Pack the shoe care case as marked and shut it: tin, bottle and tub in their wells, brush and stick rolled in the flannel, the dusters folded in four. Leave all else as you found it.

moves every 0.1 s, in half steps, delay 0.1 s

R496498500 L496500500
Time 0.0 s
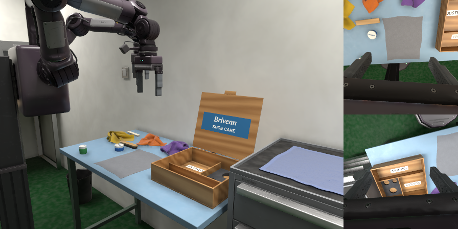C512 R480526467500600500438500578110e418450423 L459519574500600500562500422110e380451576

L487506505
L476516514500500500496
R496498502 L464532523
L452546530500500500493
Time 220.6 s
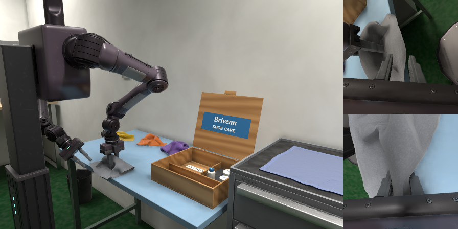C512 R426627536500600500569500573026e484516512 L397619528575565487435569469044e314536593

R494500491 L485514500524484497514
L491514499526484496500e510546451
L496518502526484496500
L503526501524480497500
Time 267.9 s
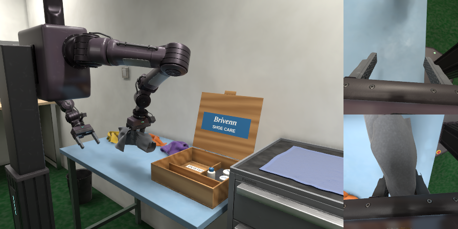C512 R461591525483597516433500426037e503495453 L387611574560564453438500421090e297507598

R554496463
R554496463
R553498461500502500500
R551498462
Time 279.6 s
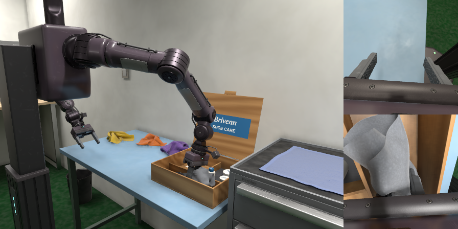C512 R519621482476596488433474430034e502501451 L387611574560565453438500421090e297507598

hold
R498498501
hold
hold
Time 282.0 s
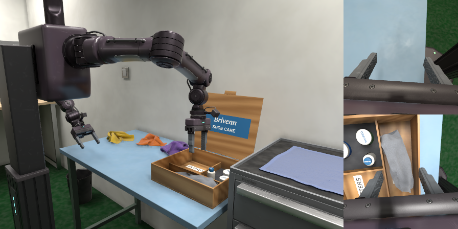C512 R526585482499598482432486428068e497489435 L387611574560565453438500421090e297507598

R486500512501500497500
R475502528500500496497e511496517
R462502544497500493500e515494533
R450502557498500490500e520498544
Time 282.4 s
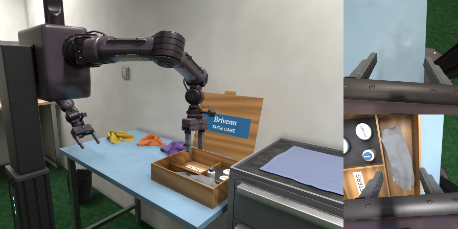C512 R522586488502598482431488428067e498488438 L387611574560565453438500421090e297507598

R440504565497498488495e522500554
R438504570497498486492e524498575
R436504571497500488500e523488588 Le500502500
R436504571497500488497e518482598
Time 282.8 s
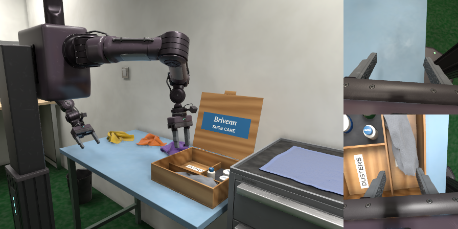C512 R510587502510597480431492428057e502488448 L387611574560565453438500421090e297507598

R438504570497500488500e511478612
R439504568497498488497e502482618
R445502561497498488500e493484611
R453502554498500490500e486488598
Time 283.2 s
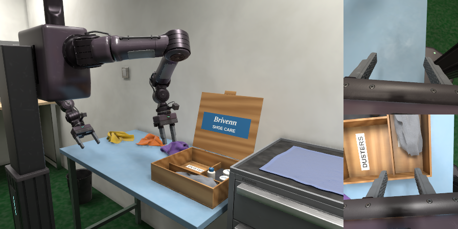C512 R495588519521595477431498427051e504483478 L387611575560564453438500421090e297507598

R464502538500500494500e482488578
R476500525500500496500e484484556
R487500512e489490532
hold
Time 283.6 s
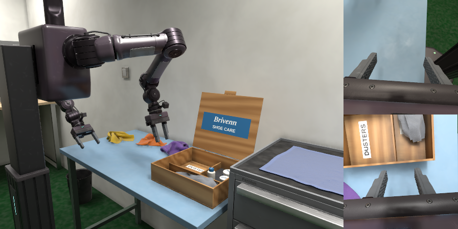C512 R489589526525594477431500427051e501480490 L387611575560564453438500421090e297507598

hold
hold
R501498497500500500500
hold
R501502508503502501500
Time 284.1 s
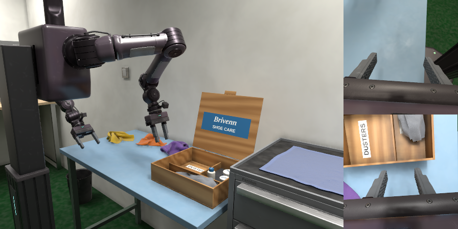C512 R489589526525594477431500427051e500480491 L387611574560564453438500421090e297507598

R502508525505506502500
R503516544506512504500
R506522562509516507500
R507526575512518508500
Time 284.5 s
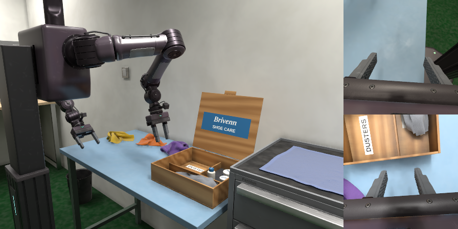C512 R490591532522595478428501431051e500481493 L387611574560564453438500421090e297507598

R506528584514520507500
R507530586516522508500
R506528588516522508500
R508528589515522509500e473532550
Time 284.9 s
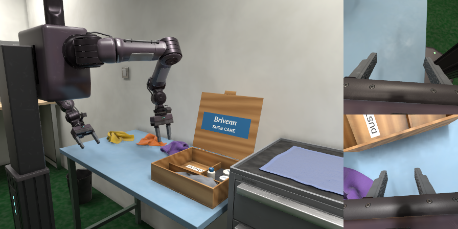C512 R491598553511598486416502445051e496490503 L387611575560564453438500421090e297507598

R508528589515522509500e468534550
R508526583514522507500e466536544
R506524573513520506500e465536542
R506520558513514506500e471528535
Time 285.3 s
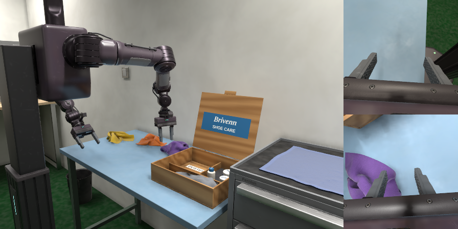C512 R493603571504600493409501458051e490496511 L387611575560564453438500421090e297507598

R503512540509510505500
R503506523505506502500
R501502508
hold
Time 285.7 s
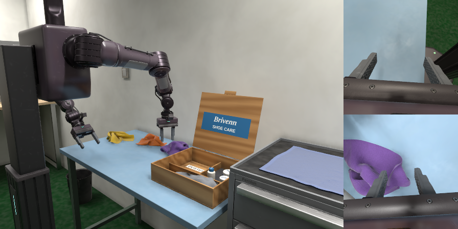C512 R494607581500600500406500466051e485500517 L387611575560564453438500421090e297507598

hold
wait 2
R500498496
R502498495
hold
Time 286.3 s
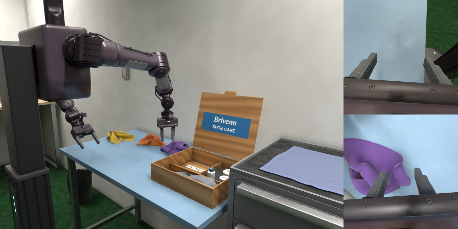C512 R494607581500600500406500466051e485500517 L387611574560564453438500421090e297507598

R500498496
hold
hold
R500498506502500499496
R503500518503498497490
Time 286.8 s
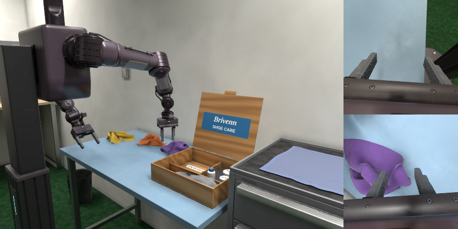C512 R494607581500600500406500466051e485500517 L387611574560564453438500421090e297507598

R506504532505494496500
R510508541505494496486
R511518539503496497500
R510528530501498497494
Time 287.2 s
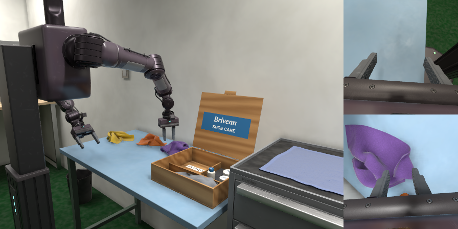C512 R496609590503600503407504463037e479503522 L387611574560564453438500421090e297507598

R508524519
R503512507502500499500
R502504499
R500500494502500499500
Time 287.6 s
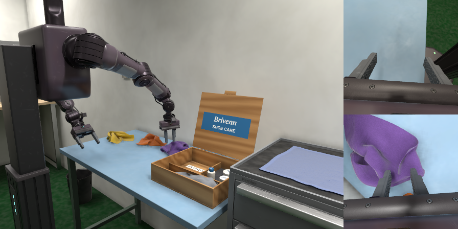C512 R498614594503600503407504462036e464512530 L387611575560564453438500421090e297507598

hold
R500496494
hold
hold
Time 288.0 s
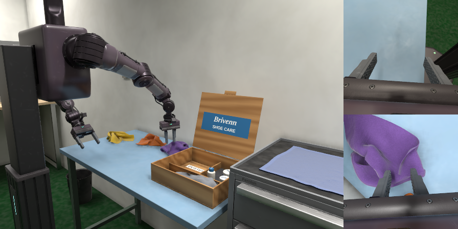C512 R498614594504600504407505462036e465512530 L387611574560564453438500421090e297507598

hold
hold
R498496490
R497496488
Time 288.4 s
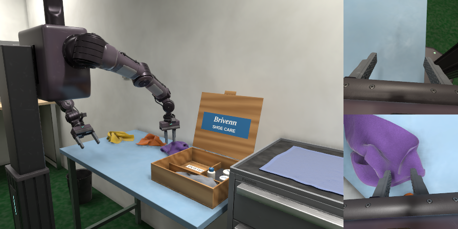C512 R498614594504600504407505462036e466511529 L387611575560564453438500421090e297507598

hold
hold
hold
R499510492
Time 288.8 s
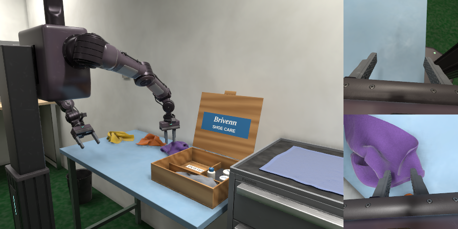C512 R498614594504600504407505462036e467511529 L387611574560564453438500421090e297507598

R501522493500500500497
R502526495
R500518500502498499500
R498510496
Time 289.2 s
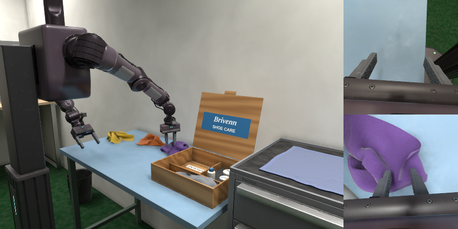C512 R498619594503600503408504462033e460517530 L387611575560564453438500421090e297507598

hold
hold
hold
hold
hold
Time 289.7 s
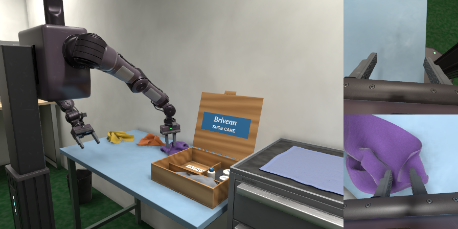C512 R498620594504600504408505462033e460518530 L387611574560564453438500421090e297507598

hold
R498496494500500500467
hold
hold
hold
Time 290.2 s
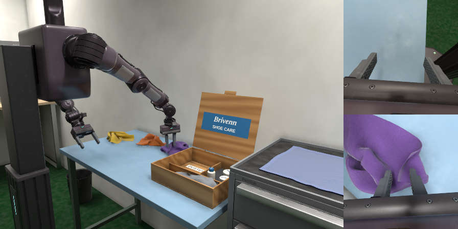C512 R498620594504600503408505462031e459518530 L387611574560564453438500421090e297507598

hold
R499496492
hold
hold
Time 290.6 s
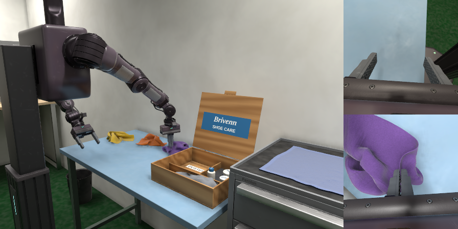C512 R498620594504600503408505462002e460518530 L387611574560564453438500421090e297507598

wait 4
R498496494
hold
hold
R498496494
hold
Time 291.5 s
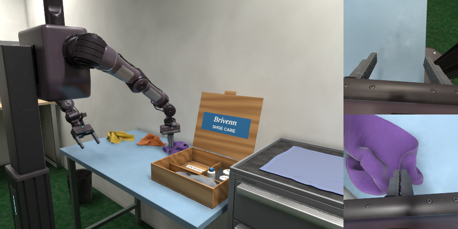C512 R498620594504600504408505462002e460518530 L387611574560564453438500421090e297507598

R499496492
R497486488502498499500e523480497 L500496500
R494472485501496497500 L502494504500500500497
R491454482501494497500 L502492506499502498500
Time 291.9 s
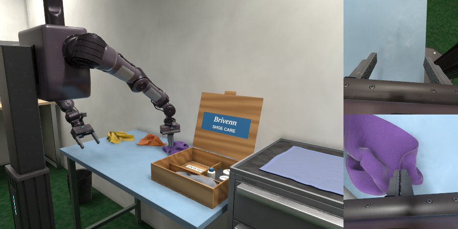C512 R498618594504600504408506461002e465513529 L387611575560564453438500421090e297507598

R486436482503490497500 L501490508
R486420482505486496500 L503486512
R482416477505486496500 L503484514499502498500
R478416477505484496500 L503486514499504498496
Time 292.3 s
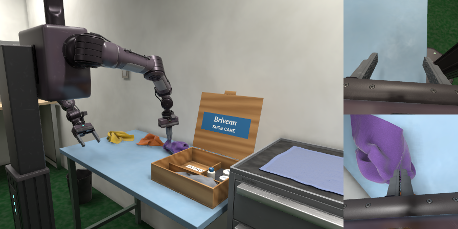C512 R497606591507599507411510455002e481502520 L388609577560564452438500422087e297506598

R477418475502480495500 L502486516
R477422475502474495500 L504484516497502499500
R478428477503468497500 L506484515
R477436475501464497500 L507484512499502498496
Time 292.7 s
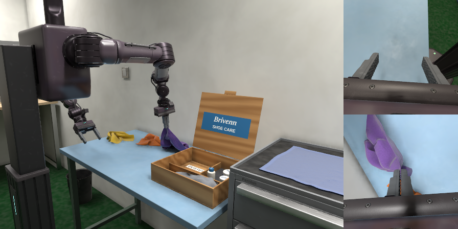C512 R492587587510599512420515442002e491490510 L389606581560562450436500423083e298505599

R477438475501464497500 L508484514499504498500
R478440477501464497500 L506484515499504498500
R476442477501464497500 L507484512499502498500
R474444478501464497500 L507484512499502498496
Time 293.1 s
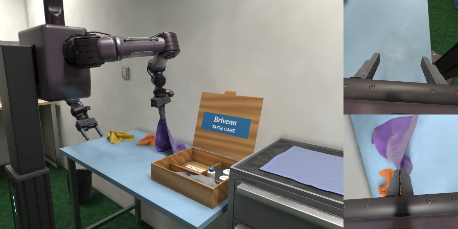C512 R486572581509598516442518421002e496479501 L390602585560561448434500425079e298505600

R476446477501464497500 L509484511497502497500
R478448477503464497500 L509484511497504497500
R476452477504464498500 L512484513
R476454477502464499500 L511484511499502498496
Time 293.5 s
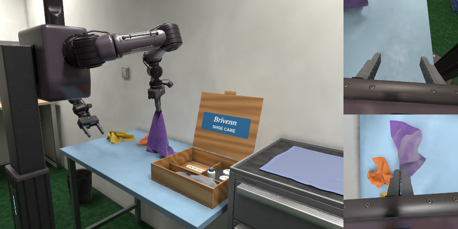C512 R481561577507598519463520409002e498473496 L392599588560559445433500426075e299505600

R478456479501464497500 L510484509499502498500
R477460479502464495500 L511484511499502498500
R477464479502464495500 L511484511499502498500
R479466480502464495500 L513482510499502498497
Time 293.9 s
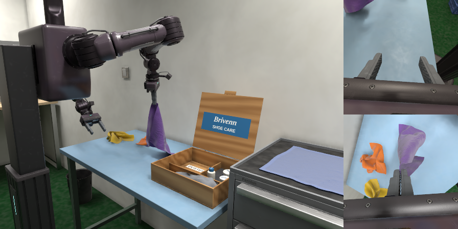C512 R475551573503597523494523403002e499468488 L395596592560557444431500427071e301506601

R480466482502464495500e498476484 L515484509
R480466482502464495500 L515484509
R480466482503464492500 L514484507
R480468482503466492500 L514484507497500499500
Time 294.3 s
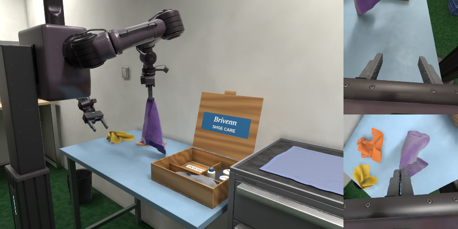C512 R471544569501597525522524405002e498463484 L398592594560557443431500428068e302507602

R478470483503466492500 L515484509
R478470483504464494500 L514484507499500498497
R480472482502464495500 L516484507
R481472484501464493500 L517484506
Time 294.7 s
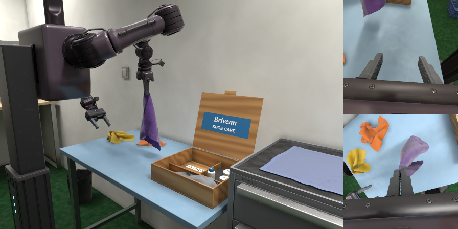C512 R467538567499596527545525414002e498461481 L401590596560555442431500428068e303508602

R479474485503466492500 L516484507500500500495
R479476485504466494500e495486487 L516484507499500498500
R479478485504464494500e494484485 L517486504
R480480487503464492500 L517486504
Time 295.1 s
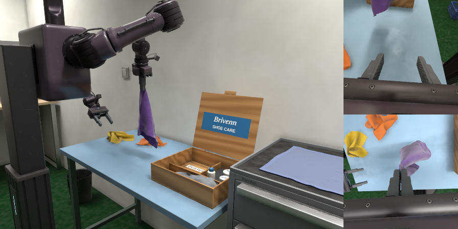C512 R462532564497596529568523430002e497457478 L404586599560555442431500428063e305510603

R480482487503464492500 L517484504499500498500
R480484489502466495500 L517486504497500499500
R483486490502470495500 L516488502499500498497
R487490490502476495500 L513490501500500500500
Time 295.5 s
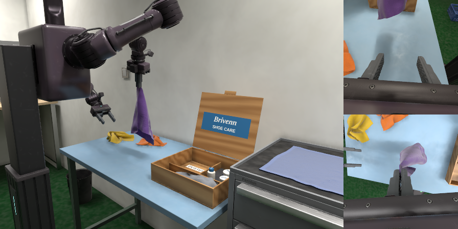C512 R457528561494595530587520454002e496455475 L409583600561553441431500428063e307512604

R490494491503482497500 L509492501
R493496492501488497500 L506494500
L503496497
hold
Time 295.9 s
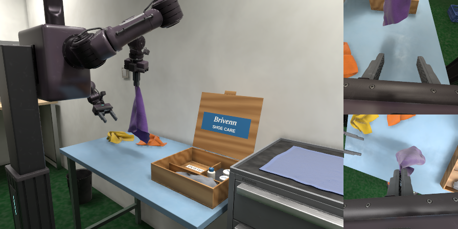C512 R455527560493595530592518465002e496455474 L411582601561553441431500428060e308512605

hold
hold
hold
hold
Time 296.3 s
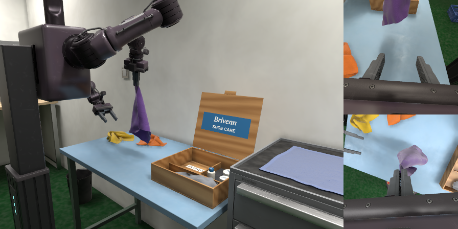C512 R455527560493595530592518465002e496454474 L411582601561553441431500428060e308512605

hold
R502500499
R502502499
hold
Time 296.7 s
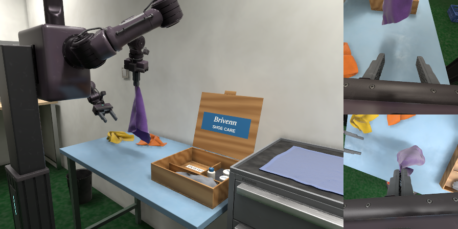C512 R455527561493595530592518465002e496455475 L411582601561553441431500428060e308512605

hold
hold
hold
hold
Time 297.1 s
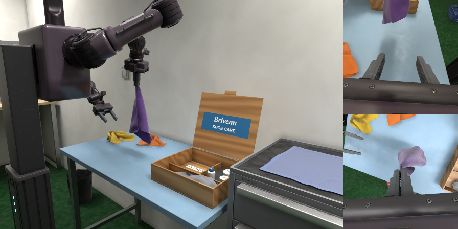C512 R456527561493595530592518465002e496455475 L411582601561553441431500428060e308512605

hold
hold
hold
hold
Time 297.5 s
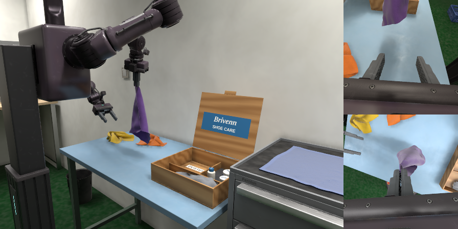C512 R456527561493595530592518465002e496455475 L411582601561553441431500428060e308512605

hold
hold
hold
hold
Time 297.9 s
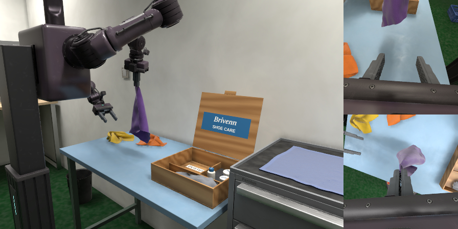C512 R456527561493595530592518465002e496455475 L411582601561553441431500428060e308512605

hold
hold
hold
hold
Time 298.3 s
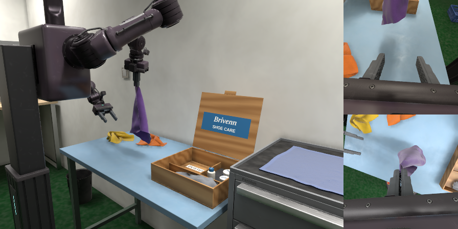C512 R456527561493595530592518465002e496455475 L411582601561553441431500428060e308512605

hold
hold
hold
hold
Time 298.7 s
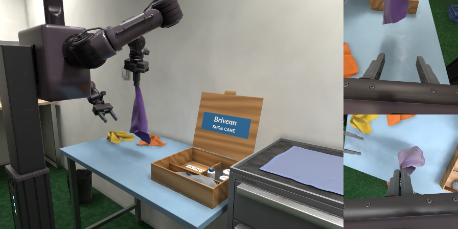C512 R456527561493595530592518465002e496455475 L411582601561553441431500428060e308512605

hold
hold
hold
hold
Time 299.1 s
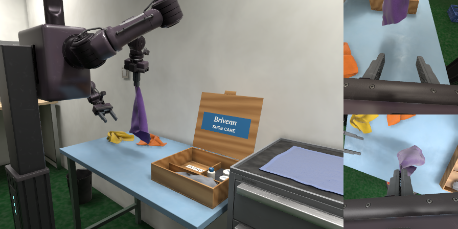C512 R456527561493595530592518465002e496455475 L411582601561553441431500428060e308512605

hold
hold
hold
R499498498501506502500
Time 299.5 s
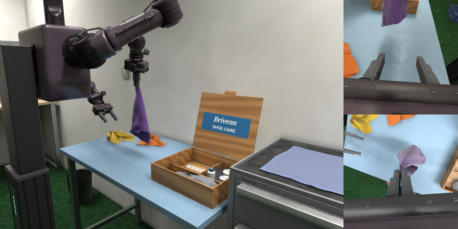C512 R456527561493595530592518465002e496455475 L411582601561553441431500428060e308512605

R499498498500514504500
R499498498498520505500
R500498500499526507500
R498498501499530507500
